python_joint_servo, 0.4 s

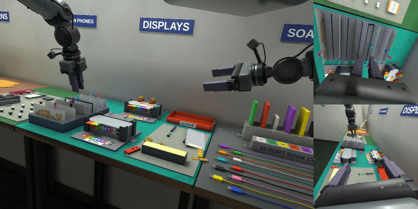R joints -66 48 -24 143 9 7 154, 173 -89 250, 69 68 -26, 72 -58 38, 94. L joints 43 71 -64 105 -59 -17 -9, 440 370 141, 22 -14 -96, 81 -53 26, 20. Torso joints 593. Base. Camera -428 224 316, 94 -22 -25, -19 -98 10
right.servo_j([-1.158, 0.842, -0.427, 2.501, 0.159, 0.113, 2.685])
right.gripper.move(0.094)
left.servo_j([0.752, 1.237, -1.124, 1.841, -1.025, -0.294, -0.165])
left.gripper.move(0.020)
torso.move(0.593)
base.move(0.000, 0.000, 0.000)

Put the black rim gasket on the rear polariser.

right.servo_j([-1.157, 0.843, -0.426, 2.501, 0.159, 0.113, 2.686])
left.servo_j([0.845, 1.124, -1.136, 1.695, -1.193, -0.294, -0.168])
